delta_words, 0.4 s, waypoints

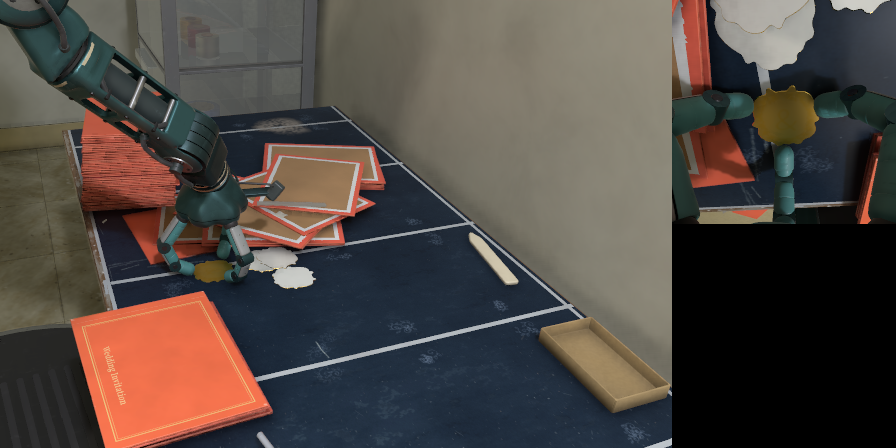R -147 569 884, 0 100 1, -22 1 -98, 55, tips 0 -36 140, 31 18 141, -31 18 140. Camera 972, 3 48 88, 100 -6 0

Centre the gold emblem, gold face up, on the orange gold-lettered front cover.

R left 2 down 4 near 2 tipnear 1 close 19t500504499i495498497m505497497
